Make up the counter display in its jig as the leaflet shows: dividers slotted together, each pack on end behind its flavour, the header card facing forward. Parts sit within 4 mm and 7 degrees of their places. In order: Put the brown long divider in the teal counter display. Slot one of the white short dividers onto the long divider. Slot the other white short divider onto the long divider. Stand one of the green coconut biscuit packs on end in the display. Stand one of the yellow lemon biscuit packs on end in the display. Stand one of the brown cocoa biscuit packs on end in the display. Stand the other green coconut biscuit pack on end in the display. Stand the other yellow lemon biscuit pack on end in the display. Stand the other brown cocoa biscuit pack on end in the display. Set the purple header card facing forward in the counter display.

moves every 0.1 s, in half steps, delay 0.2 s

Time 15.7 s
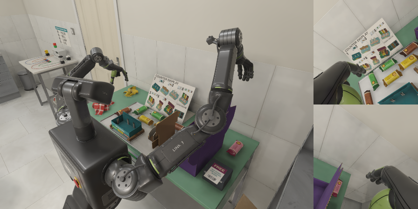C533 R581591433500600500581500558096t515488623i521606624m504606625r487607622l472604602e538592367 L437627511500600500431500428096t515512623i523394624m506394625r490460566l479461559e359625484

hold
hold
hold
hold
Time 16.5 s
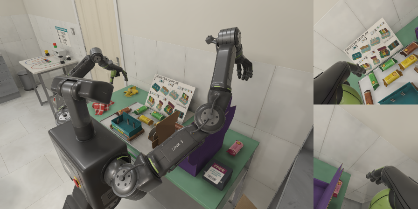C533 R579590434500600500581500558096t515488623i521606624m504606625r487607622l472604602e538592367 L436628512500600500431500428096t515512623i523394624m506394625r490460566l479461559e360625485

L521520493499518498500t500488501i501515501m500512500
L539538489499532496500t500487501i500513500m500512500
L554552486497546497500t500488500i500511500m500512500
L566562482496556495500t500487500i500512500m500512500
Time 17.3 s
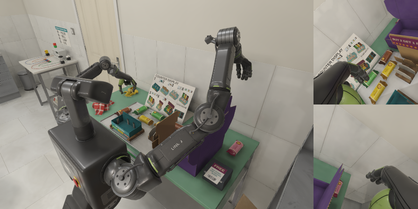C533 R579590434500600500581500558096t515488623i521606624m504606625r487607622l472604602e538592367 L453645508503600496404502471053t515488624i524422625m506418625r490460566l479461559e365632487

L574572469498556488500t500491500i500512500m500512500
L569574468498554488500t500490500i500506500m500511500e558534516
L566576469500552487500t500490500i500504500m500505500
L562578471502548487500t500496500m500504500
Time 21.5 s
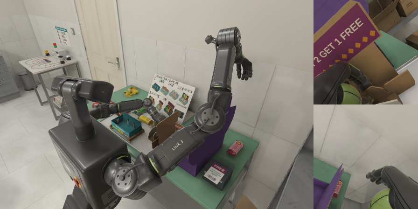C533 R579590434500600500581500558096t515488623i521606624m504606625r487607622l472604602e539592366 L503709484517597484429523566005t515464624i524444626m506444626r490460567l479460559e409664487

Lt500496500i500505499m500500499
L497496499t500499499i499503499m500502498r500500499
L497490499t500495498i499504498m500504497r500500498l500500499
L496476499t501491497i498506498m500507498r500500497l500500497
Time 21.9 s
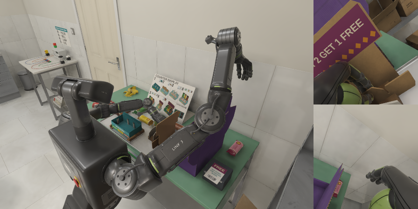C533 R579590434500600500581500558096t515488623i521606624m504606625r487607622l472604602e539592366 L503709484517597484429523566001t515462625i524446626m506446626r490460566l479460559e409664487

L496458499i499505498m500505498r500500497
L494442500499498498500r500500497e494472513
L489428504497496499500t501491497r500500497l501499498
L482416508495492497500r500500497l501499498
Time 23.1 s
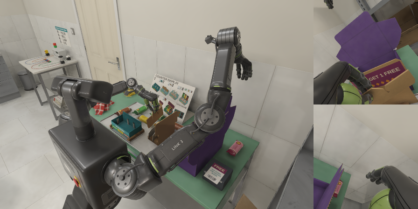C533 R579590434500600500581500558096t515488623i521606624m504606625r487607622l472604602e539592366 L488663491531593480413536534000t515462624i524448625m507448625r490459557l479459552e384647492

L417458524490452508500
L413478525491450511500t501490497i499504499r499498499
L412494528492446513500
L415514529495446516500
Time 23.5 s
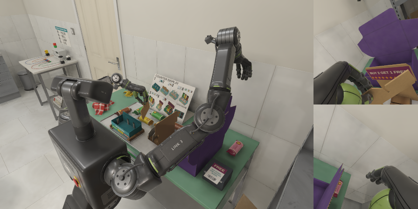C533 R579590434500600500581500558096t515488623i521606624m504606625r487607622l472604602e538592367 L470654497533593486406533498000t515461624i524448625m507448625r490458556l478458551e363639486

L417532530498448520500
L424546530500450519500
L432556529502452518500
L441566531506454517500
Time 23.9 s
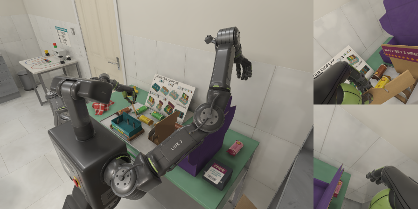C533 R579590434500600500581500558096t515488623i521606624m504606625r487607622l472604602e538592367 L452661504525597495411521460000t515461624i524448626m507447625r490457556l478458551e347634477

L447574531508458516500
L456576527508464512500
L470570523508472510500
L480554515506480506500
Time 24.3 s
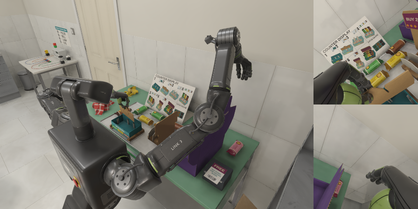C533 R579590434500600500581500558096t515488623i521606624m504606625r487607622l472604602e538592367 L440677512514599506425514435000t515461624i524448626m507447625r490457556l478458551e341632472

L490534508505490503500
L496516501503496501500
hold
Lt502490496m499503499
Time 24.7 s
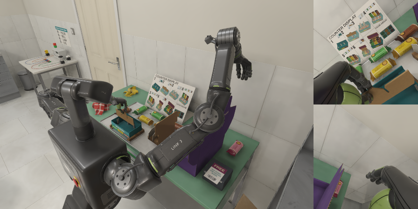C533 R579590434500600500581500558096t515488623i521606624m504606625r487607622l472604602e538592367 L436686515510599510431514428000t515461624i524448626m507447625r490457556l478458551e341632472

hold
hold
L499498498
hold
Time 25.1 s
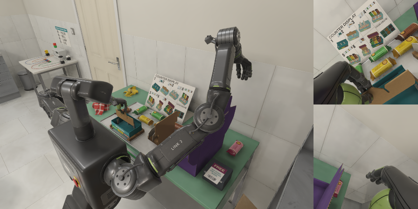C533 R579590434500600500581500558096t515488623i521606624m504606625r487607622l472604602e538592367 L436686515510599510432514428000t516461624i524447626m506447626r490457556l478458551e342632472

L501504496503498501500
L503510495505498503500
L503518495505498503500
L503522495
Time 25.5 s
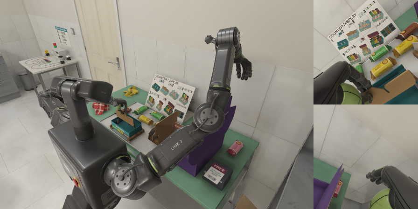C533 R579590434500600500581500558096t515488623i521606624m504606625r487607622l472604602e538592367 L437688515509599511432514428000t516461624i524447626m506447626r490457556l478458551e342633472

L501524496503500501500
L499522498
L499524498
L501526496
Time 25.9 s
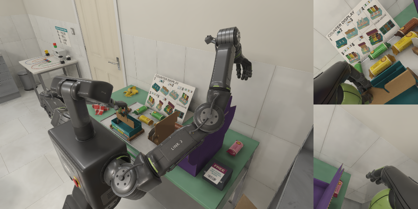C533 R579590434500600500581500558096t515488623i521606624m504606625r487607622l472604602e538592367 L437693514508599513432515428000t516461624i524447626m506447626r490457556l478458551e343634473

L501530496
L499536498
L499538498
L501534497
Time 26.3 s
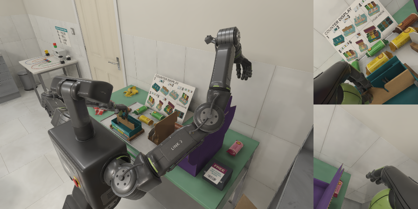C533 R579590434500600500581500558096t515488623i521606624m504606625r487607622l472604602e538592367 L437700514508599513432515428000t516461624i524447626m506447626r490457556l478458551e344636474

L501524497
L499512498
L499504498
hold
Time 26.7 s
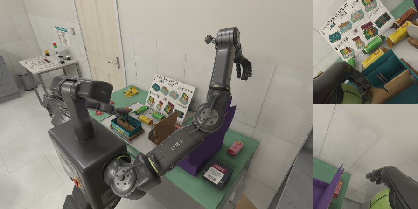C533 R579590434500600500581500558096t515488623i521606624m504606625r487607622l472604602e538592367 L437706514508599513432515428000t516461624i524447626m506447626r490457556l478458551e345637475

hold
Lt501491497i498505498
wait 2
L501496496
L503496495
hold
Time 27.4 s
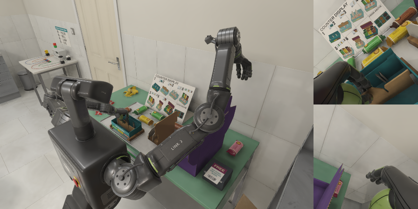C533 R579590434500600500581500558096t515488623i521606624m504606625r487607622l472604602e538592367 L437707514508599513432515428000t515461624i523447626m506447626r490457556l478458551e345638475

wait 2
Lt500495498i500502499m500502499
Lt500501500i500501500m500501500
L499496498t500502500i500498500m500498500
L499494498t500504500i500496500m500495500
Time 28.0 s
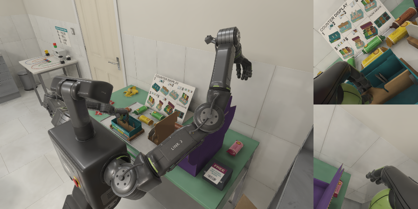C533 R579590434500600500581500558096t515488623i521606624m504606625r487607622l472604602e538592367 L437707514508599513432515428000t515462624i524447626m506447626r490457556l478458551e345638475

L499488498t500506500i501490500m500490500r500501502l500501501
L501480496i500492500m500493500r501503503l500500503
L501464496t500502501r500501505l500501504
L503452495500504500500r500501503l501503504
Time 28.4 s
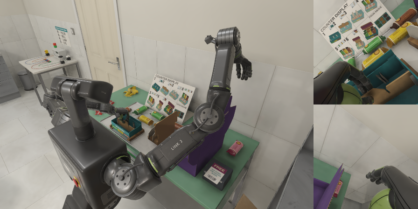C533 R579590434500600500581500558096t515488623i521606624m504606625r487607622l472604602e538592367 L437704514508599513432515428014t515468624i524439626m506439626r490458557l478459552e345637475

L512448492500514500500t500499500r500499505l501502504
L523452488499524503500i500501500r500501505l501501504
L539468483499538503500r500501505
L550484479499550503500r500500502
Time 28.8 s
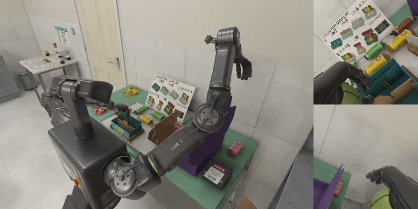C533 R579590434500600500581500558096t515488623i521606624m504606625r487607622l472604602e538592367 L440694513508599512425514435015t515468624i524438626m506438626r490459563l479461558e344635474

L556492477499556503500r500500501l500500501
L559496476499558503500e543516532
L559496476498560501500
L559496476500560500500
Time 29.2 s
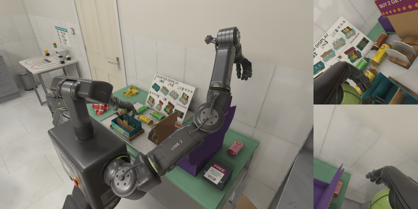C533 R579590434500600500581500558096t515488623i521606624m504606625r487607622l472604602e538592367 L451693509510599507406512469014t515468624i524439626m506438626r490460566l479461560e351639479

L559502474499560503500
L557504474499560503500
L559504474498560501500
L559506476498560501500
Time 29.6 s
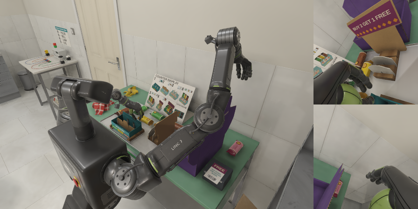C533 R579590434500600500581500558096t515488623i521606624m504606625r487607622l472604602e538592367 L464693504510599501401510513014t515468624i524439626m506438626r490460566l478461560e365644487

L559510476501558502500
L557512476501556502500
L550518474501548502500
L541520478501536502500
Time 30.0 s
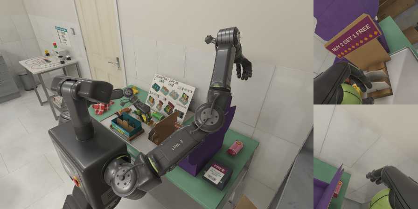C533 R579590434500600500581500558096t515488623i521606624m504606625r487607622l472604602e538592367 L477696499508600496416509553014t515468624i524439626m506438626r490460566l478461560e385650491

L526518485501522502500
L513514489500510500500
L504506492
hold
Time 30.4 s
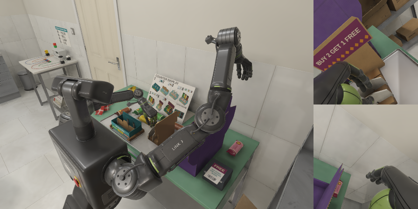C533 R579590434500600500581500558096t515488623i521606624m504606625r487607622l472604602e539592366 L484700495506600494428509568014t515468624i524439626m506438626r490460566l478461560e396653491

L499498498500500500500
hold
hold
L499504498m501501500
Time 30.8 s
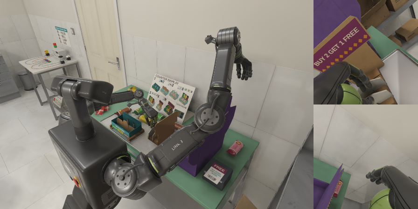C533 R579590434500600500581500558096t515488623i521606624m504606625r487607622l472604602e539592366 L484701495506600494428509568014t515468624i524439626m506438626r490460566l478461560e396653491

L501510496
L500520494499502498500
L500526494e506508498
L501528496
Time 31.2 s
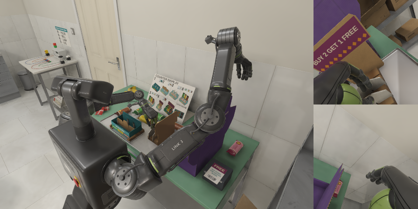C533 R579590434500600500581500558096t515488623i521606624m504606625r487607622l472604602e539592366 L484703495507600494428509569014t515468624i524439626m507439626r490460566l478461560e396655491

L501526497
L499522496
L499514498
hold
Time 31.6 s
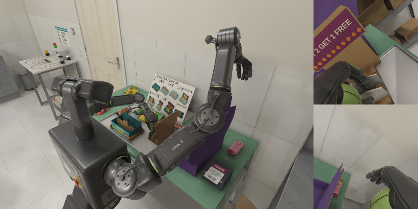C533 R579590434500600500581500558096t515488623i521606624m504606625r487607622l472604602e538592367 L485710494507600493428510569014t515468624i524439626m507439626r490460566l478461560e397657490

hold
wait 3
L497498499
hold
hold
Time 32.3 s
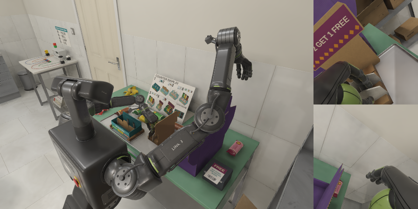C533 R579590434500600500581500558096t515488623i521606624m504606625r487607622l472604602e538592367 L485710494507600493428510569014t515468624i524439626m507439626r490460566l478461560e397657490

hold
Lt500495500i500506500m500506500
hold
Li500506499m500506499
Lt500496500i500507499m500506499
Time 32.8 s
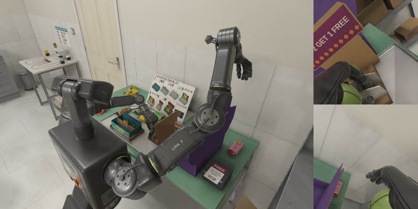C533 R579590434500600500581500558096t515488623i521606624m504606625r487607622l472604602e538592367 L484711494507600493428510569006t515464624i524443626m507443626r490460566l478461560e397657490

Lt500496500i500504500m499501500
Lt500496500i499500500
L497494499t500497499i499501499m499502499
L497488499t501493497i499504498m500506497r500500498l500499498
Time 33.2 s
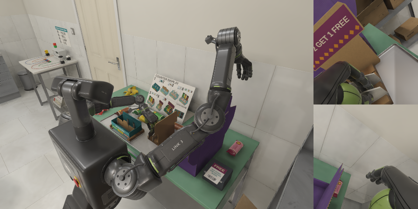C533 R579590434500600500581500558096t515488623i521606624m504606625r487607622l472604602e538592366 L485710494507600493428510569001t515462625i524446626m506445626r490460566l478461560e397657490

L499474498t501492497i499506498m500507497r500500497l501500497
L497458499i499506498l501499497
L491442499t501491497r500500497l501499497
L481428500r500500497
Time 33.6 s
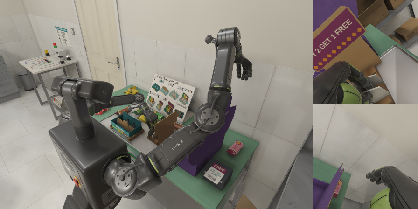C533 R579590434500600500581500558096t515488623i521606624m504606625r487607622l472604602e538592367 L484706495507600493428510569000t515461624i524447625m506447625r490460563l479461557e396655491

L466422505l500500498e473460509
L451422510501500502500r500500497l500500498e462458506
L437424513
L427434514501500502500r500499497l500499498
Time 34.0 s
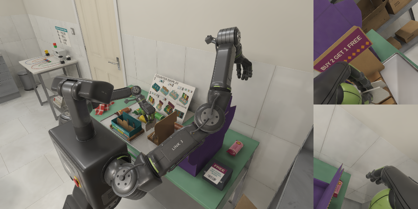C533 R579590434500600500581500558096t515488623i521606624m504606625r487607622l472604602e538592366 L479692496507600494428509569000t515461624i524447625m506447625r490460561l479460555e392650492

L417448517
L411462517501500502500
L407482519501500504500r499499498l500499498
L405500519501500504500
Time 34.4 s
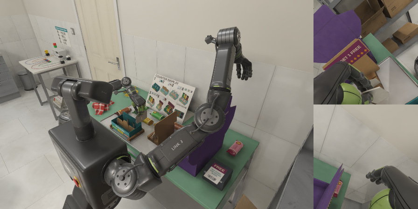C533 R579590434500600500581500558096t515488623i521606624m504606625r487607622l472604602e538592367 L460678500506600495428508569000t515461624i524447625m506447625r490459558l478459552e376643491

L413514519
L429524514501500502500t500491497r500498499
L453526510
L474520505
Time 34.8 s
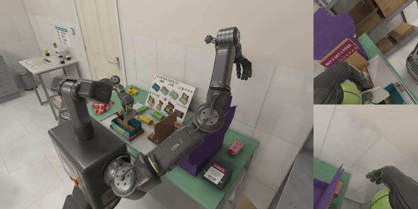C533 R579590434500600500581500558096t515488623i521606624m504606625r487607622l472604602e538592367 L442681505505600496428506569000t515461624i524447625m506447625r490458556l478458551e363641486

L491512499
L497504497
hold
hold
